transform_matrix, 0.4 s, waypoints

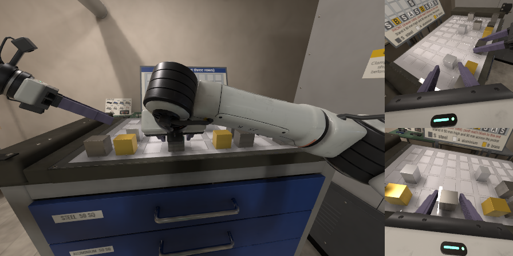R 549 66 284, 80 12 -58, 15 -99 0, 68. L 554 288 344, 58 -58 -57, -71 -71 0, 60. Base. Head 2 19. Camera 163 3 447, 95 3 -33, 3 -100 0
right matrix: 0.574 0.152 0.805 0.549 0.091 -0.988 0.122 0.066 0.814 0.003 -0.581 0.284; gripper: 0.068
left matrix: 0.405 -0.706 0.580 0.554 -0.403 -0.708 -0.580 0.288 0.821 0.001 -0.572 0.344; gripper: 0.060
base: 0.000 0.000 0.000
head: 0.028 0.331

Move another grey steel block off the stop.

right matrix: 0.572 0.153 0.806 0.554 0.090 -0.988 0.123 0.066 0.815 0.002 -0.580 0.275
left matrix: 0.405 -0.706 0.580 0.554 -0.403 -0.708 -0.580 0.288 0.821 0.001 -0.571 0.344
head: 0.026 0.332
